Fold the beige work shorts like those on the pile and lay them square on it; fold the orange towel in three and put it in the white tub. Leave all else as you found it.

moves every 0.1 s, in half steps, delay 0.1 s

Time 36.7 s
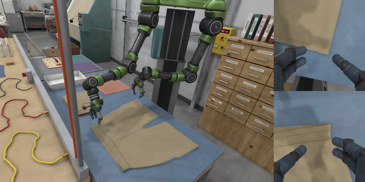C528 R453666452500600500437500578048t500467645i512532646m488532646e496600534 L519665541500600500426500567048t500533646i512468647m488468647e617613544

R491532507 L490536493497502497500
R491534507 L490538494497502497500
R493532506 L490536494495504497500
R495530505498500501500 L491532496495504497500
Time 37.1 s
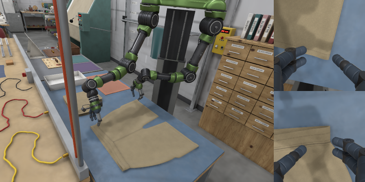C528 R452670453501600499437501578048t500467645i512532646m488532646e494599533 L517670540502600498426503568048t500533646i512468647m488468647e615613544

R495526505 L493528498
R497524505498500499500 L495526497498502499500
R497522505 L497524497
R499520502 L498520499
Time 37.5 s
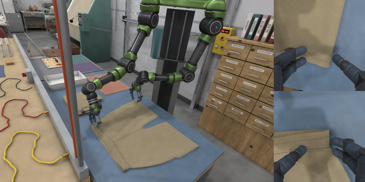C528 R451675454501600498437502577048t500467645i512532646m488532646e493598533 L516675539503600496428505569048t500533646i512468647m488468647e612612543

R499518502 L499518498
R501514502 L500516500
R501510502 L502512499
R502508501 L502510501
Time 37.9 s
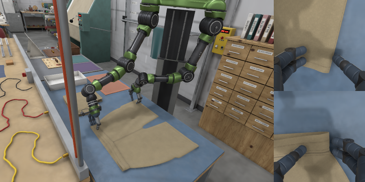C528 R450679454502600498437503578048t500467645i512532646m488532646e492597532 L515679539503600496428505569048t500533646i512468647m488468647e611612543

L502506501499500498500
R502504501 L502506501
hold
L504506501
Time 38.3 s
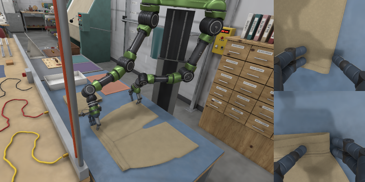C528 R450680454502600498437503577048t500467645i512532646m488532646e491597531 L515679539503600496428505569047t500532645i512468647m488468647e610612543

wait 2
R504504501t500505500i500495500m500495500 L506506498t500496501i500505500m500505500
R506504498 L508506498
R508504498 L509506495498500499500i500505500m500505500
R508504498t500505500i500496500m500496500 L510508493t500495500i500505500m500505500
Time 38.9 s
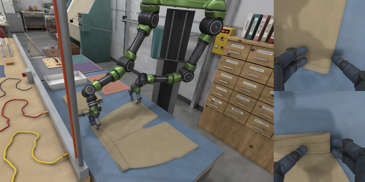C528 R450680453502600498437503577043t500469645i512529646m488529646e491597531 L515679539503600496428505569043t500531646i512471647m488471647e610612543

R507504496t500505500i500496500m500496500 L512508492t500494500i500505500m500505500
R507504496t500505500i500496500m500496500 L512508492i500505500m500505500
R507504496t500505500i500496500m500496500 L513508494t500494500i500505500m500505500
R508504498t500504500i500496500m500496500 L513508494t500494500i500505500m500505500
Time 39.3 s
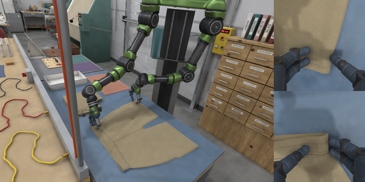C528 R451680453502600498437503577035t500473645i512525646m488526646e491596530 L516679538503600496428505569034t500528646i512476647m488476647e611612543

R509504495t500504500i500496500m500496500 L513508494i500505500m500505500
Rt500504500i500496500m500496500 L513508494t500494500i500505500m500505500
R509504495t500504500i500496500m500496500 L511508495t500495500i500505500m500505500
R509504495t500504500i500495500m500496500 L511508495t500495500i500505500m500505500
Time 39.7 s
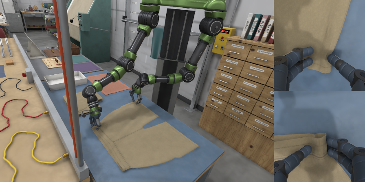C528 R452680452502600498437503577027t500478645i512521646m488522646e491596530 L517679537503600496428505569025t500523646i512481647m488481647e612612543

R509504495t500504500m500496500 L510508493t500495500i500506500m500506500
R509504495t500504500i500495500m500495500 L512508492t500495500i500506500m500506500
R507504496t500503501i500495500 Lt500495500i500506500m500506500
R507504496t500503501i500495500m500495500 L511508495t500495500i500506500m500506500
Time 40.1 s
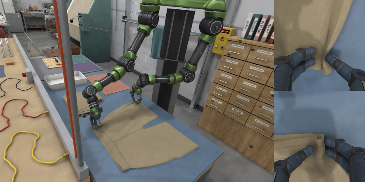C528 R453680451502600498437503578019t500482645i512517647m488518647e492596529 L517679536503600496428505569015t500519646i512486647m488486647e612612543

Rt500503501i500495500m500495500 Lt500494500i500506500m500506500
Rt500504501i500494500m500495500 Lt500499499i500507499m500507499
Rt500504501i500494500m500494500 Li500507499m500507499
Rt500499500i500494500m500494500 Li500503499m500508499
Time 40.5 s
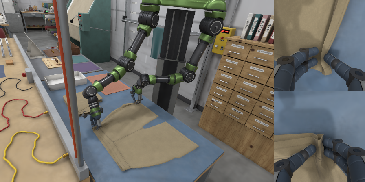C528 R453679450502600498437503578012t500486645i512513647m488515647e492596529 L518679535503600495428506569010t500517646i512490648m488490648e613612543

Rt500499500i500493500m500494500 Lt500488496i500508496m500508496
R503506503i500493499m500493499 Lt500479492i500514493m500514493
Ri500492499m500492499 L505508503t500473487i500519490m500518489
Ri500492499m500492499 Lt500478489m500515492
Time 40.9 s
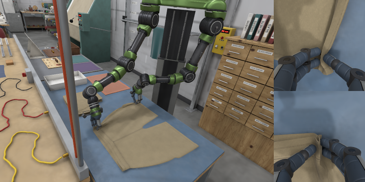C528 R453679450502600498437503578007t500485646i512508648m488511648e492596529 L518680535504600495428506569000t500513644i512495645m488496645e613612543

Rt500502499i500496498m500497498
Rt500512496i500490495m500490496 Lt500481490
Rt500521491i500484491m500484492
Rt500526487i500479489m500479490
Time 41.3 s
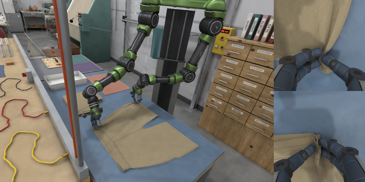C528 R453679450502600498437503578005t500485645i512506648m488509647e492596529 L518680535504600495428506569000t500511643i512496645m488497645e613612543

hold
Rt500523488
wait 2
R502498501 L508494500501500502500
R504490501502502501500 L510482497500500506500
R506482498503502503500 L511472495498500509500
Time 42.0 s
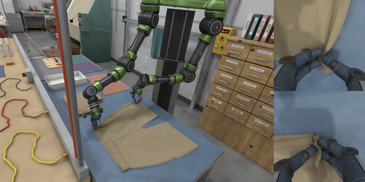C528 R453679450502600498437503577000t500488645i512505647m488506646e492596529 L518680535503600495428506569000t500511643i512497645m488497645e613612543

R507474496504500505500 L512462492497500511500
R509470493504500505500 L514458490497502511500
R510468493505500505500 L516456489497502513500
R510466491 L517454485497500513500
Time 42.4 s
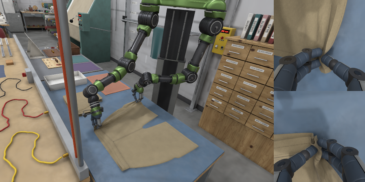C528 R454677449500600500437500578000t500489644i512505647m488505646e494597530 L520675534498600494428503569000t500511643i512497645m488497645e618613543

R511464489505500503500 L519452480497500513500
R513464486505500505500 L523450477497500513500
R514464484505500505500 L526448474498502515500
R517462481505500505500 L527448472496502516500
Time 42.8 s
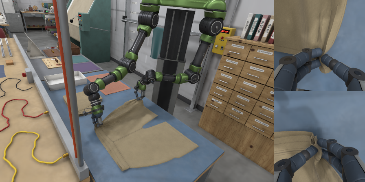C528 R455671448498600503437497578000t500489644i512505647m488505646e495597529 L522667531491599493428498569000t500511643i512497645m488497645e624614544

R519462480505500505500 L531448469496502516500
R521462478505500505500 L533448464496502516500
R522464475505500505500 L535450461498502515500
R522464475505500505500 L538450456498502515500
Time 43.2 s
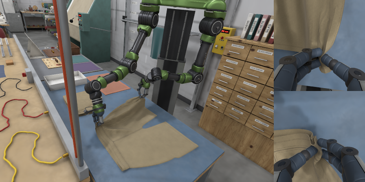C528 R458666444495600506437493578000t500489644i512505647m488505646e497596527 L526659525482598491429493570000t500511643i512497645m488497645e631615546

R524466473506500507500 L541452453498502515500
R525466470506500507500 L544454448498502515500
R527468470506500507500 L546456448497502513500
R528470467505500505500 L547460445499502513500
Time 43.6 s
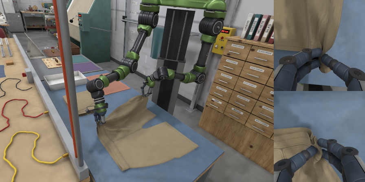C528 R461660440492599509438488577000t500489644i512505647m488505646e498595523 L532651518473596491431488571000t500511643i512497645m488497645e636615548

R530472467505500505500 L547462445499502513500
R530472465504500505500 L548464443499502513500
R530476467504500505500 L548468441499502511500
R530478465504500507500 L550472440499502511500
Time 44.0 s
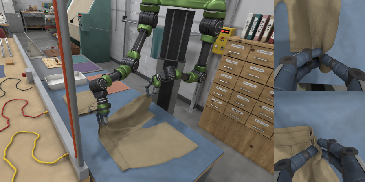C528 R466656434489599512438484577000t500489644i512505647m488505646e500592518 L539644509466594491433483572000t500511643i512497645m488497645e639615550

R530480467 L550474440499502511500
R530482467504500505500t500521489 L548478443501502510500
R528482467504500505500 L548480443500502508500
R528486467504500505500 L547484443502502508500
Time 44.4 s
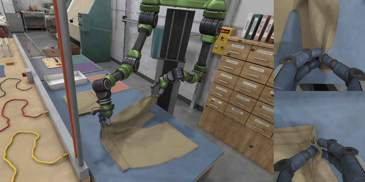C528 R470653428486598514439480576000t500489644i512505647m488505646e501589514 L547640499460591491435478573000t500511643i512497645m488497645e639615552

R526488468504500505500 L545486446502502506500
R527490470504500505500 L542490449502502506500
R525492472504500505500 L538492452502502506500
R523494477504500505500 L538494456501502504500
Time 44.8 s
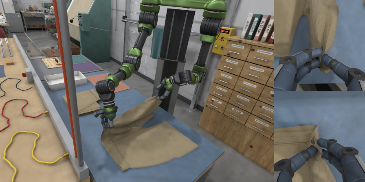C528 R474651423483597516439477576000t500489644i512505647m488505646e503584508 L554638490456590493437475573000t500511643i512497645m488497645e637615550

R521494478 L533494462501502504500
L524496473
R509494493501500502500
hold
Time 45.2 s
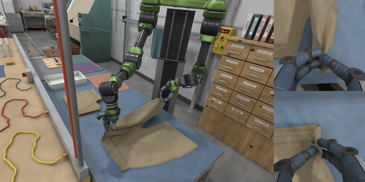C528 R478651419481597518440474576000t500489644i512505647m488505646e504580504 L559637483454589494438473574000t500511643i512497645m488497645e635615548

hold
L502498501
hold
hold
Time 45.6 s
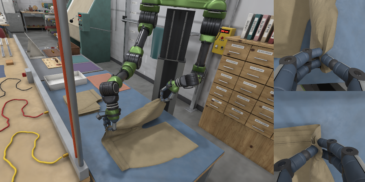C528 R478650419481596518440474575000t500489644i512505647m488505646e505580504 L560637482454589494438473574000t500511643i512497645m488497645e635615547

R501498502
L501500504
R499498504 L500500506 B501501500
R498498507 L498498509 B502502500
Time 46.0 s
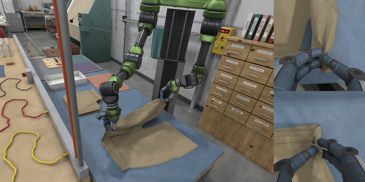C528 R478651419481596518440474575000t500489644i512505647m488505646e505580504 L560637482454589494438473574000t500511643i512497645m488497645e635615547

R496498509 L496498509 B503503500
R495498512 L494498510 B503504500
R494498514 L493500512 B504504500
R492498517 L492500517 B504505500
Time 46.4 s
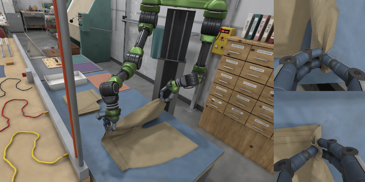C528 R478651418481596518440474575000t500489644i512505647m488505646e505581503 L560637482454589494438473574000t500511643i512497645m488497645e636615546

R491496519 L491498519 B505506500
R489498522 L491498521 B506506500
R489498522 L489498522 B506506500
R488500524 L487500522 B506507500
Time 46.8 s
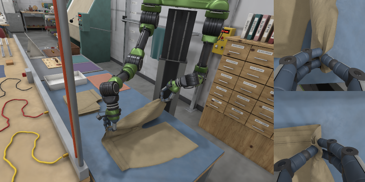C528 R478650418481596518440474576000t500489644i512505647m488505646e507583503 L560637482454589494438473574000t500511643i512497645m488497645e638615545

R487498527 L485498527 B507508500
R485498529 L485498529 B508509500
R483496530 L483498530 B509509500
R481496530 L483500530 B509510500
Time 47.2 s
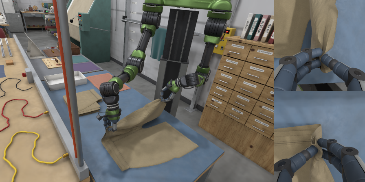C528 R478651418481596518440474575000t500489644i512505647m488505646e509587502 L560637482454589494438473574000t500511643i512497645m488497645e642615543

R482498532 L482500532 B509510500
R480498533 L482500534 B509511500
R481498536 L481498536 B510511500
R479498537 L481498536 B510511500
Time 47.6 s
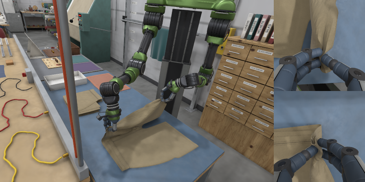C528 R479651418481596518440474575000t500489644i512505647m488505646e512590501 L561637482454589494438473574000t500511643i512497645m488497645e647615539

R479498537 L479498537 B511511500
R477498537 L477498537 B511512500
R477498537 L477498537 B511512500
R478498539 L478498539 B511512500
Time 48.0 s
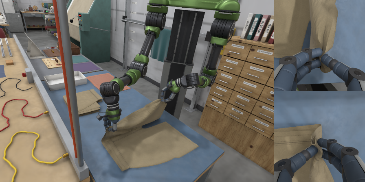C528 R478651418481596518440474576000t500489644i512505647m488505646e515593500 L561637481454589494438473574000t500511643i512497645m488497645e652614535

R478498539 L478498539 B511512500
R476498540 L478498541 B511513500
R476498542 L476498540 B512513500
R478496539 L476500542 B512513500
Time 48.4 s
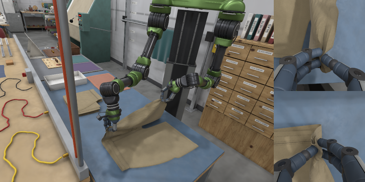C528 R479651418481596518440474575000t500489644i512505647m488505646e518596498 L561637481454589494438473574000t500511643i512497645m488497645e658614529

R476498540 L478500539 B512512500
R476498540 L478500539 B511512500
R476498540 L476498542 B511512500
R476498542 L476498542 B511512500
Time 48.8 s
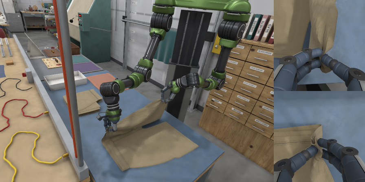C528 R479651417481596518440474575000t500489644i512505647m488505646e521598496 L561637481454589494438473574000t500511643i512497645m488497645e664614523

R478498539 L478498541 B511512500
R477498537 L479498537 B511512500
R479498537 L479500537 B511512500
R479498537 L479500537 B510511500
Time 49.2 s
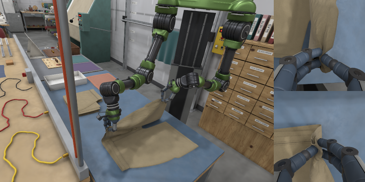C528 R478651418481596518440474576000t500489644i512505647m488505646e525600494 L561637481454589494438473574000t500511643i512497645m488497645e669614516

R479496535 L479498537 B510511500
R481498536 L481498536 B510511500
R482498534 L481498534 B509510499
R484498531 L484498531 B508509500
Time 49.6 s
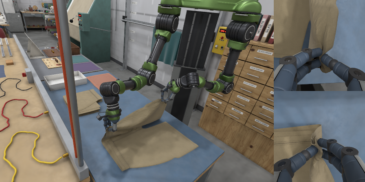C528 R479651418481596518440474575000t500489644i512505647m488505646e528602491 L561637482454589494438473574000t500511643i512497645m488497645e672614509

R483498530 L483498530 B508509500
R483498530 L483498530 B508509500
R485498527 L485498527 B508508500
R486498525 L486498525 B507507500
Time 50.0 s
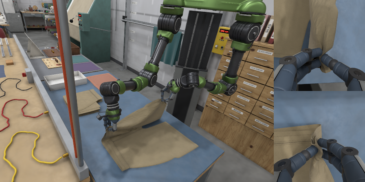C528 R478651418481596518440474576000t500489644i512505647m488505646e531603490 L561637482454589494438473574000t500511643i512497645m488497645e675614504

R487498522 L488498524 B506507500
R487498522 L489498522 B505506500
R491496521 L491498521 B505505500
R493496519 L493500519 B505505500
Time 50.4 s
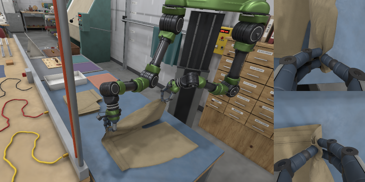C528 R478651418481596518440474575000t500489644i512505647m488505646e533603488 L560637482454589494438473574000t500511643i512497645m488497645e676614499

R492498515 L494500514 B504505500
R493498512 L495500512 B503504500
R497498511 L497498511 B502502500
R498496509 L499498511 B502502500
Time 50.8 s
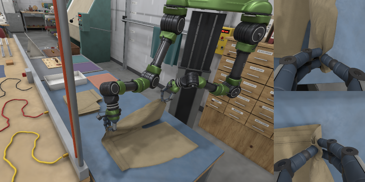C528 R478651419481596518440474576000t500489644i512505647m488505646e534604487 L560637482454589494438473574000t500511643i512497645m488497645e677615497

R498498507 L498498509
R499498504
hold
hold
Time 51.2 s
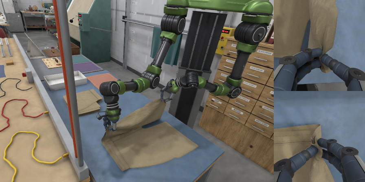C528 R478651419481596518440474576000t500489644i512505647m488505646e534604487 L560637482454589494438473574000t500511643i512497645m488497645e677615496

hold
hold
R509496493501500502500 L511498489501502502500
R512496484 L522496475
R518496476501500504500 L531496462503502503500
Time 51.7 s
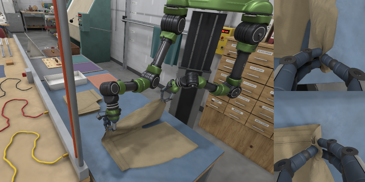C528 R478651419481596519440473575000t500489644i512505647m488505646e534604487 L561637482454588495439472574000t500511643i512497645m488497645e677615496

R522496473502500506500 L536498457503502503500
R525498472504500505500 L539500454504502505500
R525498472504500505500 L542502451504502505500
R527500470504500505500 L546506448503502503500
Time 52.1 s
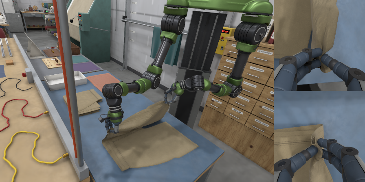C528 R481651414478596520441471575000t500490644i512505647m488505646e535603485 L566637475452588497440470574000t500511643i512497645m488497645e680614498

R528502467502500506500 L547508445505502503500
R530506467502500508500 L546512442505502503500
R530508467502500508500 L548514441505504503500
R530510465502500508500 L548518441505504503500
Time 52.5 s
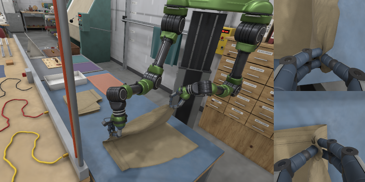C528 R486651409475594522442468575000t500490644i512505647m488505646e537603482 L573638466450587500442466574000t500511643i512497645m488497645e681614501

R530510465502502508500 L548520441507504502500
R530514465502502508500 L548524441507502502500i500514493
R530514467502500508500 L548528441508502500500
R530518467502500508500 L546530442508502500500
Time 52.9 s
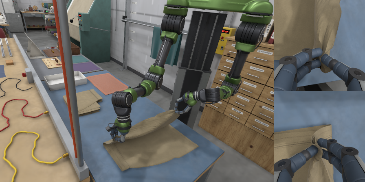C528 R490654403471593523444464575000t500490644i512505647m488505646e539602479 L581642456449586504444463574000t500511643i512497645m488497645e679614502

R529520469503500510500 L545534444508504500500
R527522470503500510500 L543536446510504499500
R525524470503500510500 L542538449510504499500
R525524470503500510500 L540540451510502499500
